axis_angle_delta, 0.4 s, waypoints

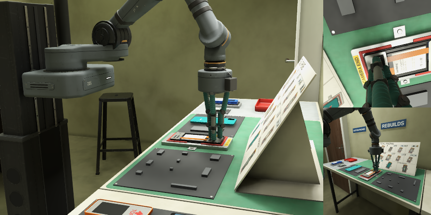R 563 18 33, 1 0 -100, -87 -50 0, 16. Base. Camera 781 -1026 358, -34 91 -22, 94 34 -3

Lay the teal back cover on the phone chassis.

position: -0.6 2.8 2.0; rotation: 0.01 -0.27 0.96 0.5; gripper: 6.2
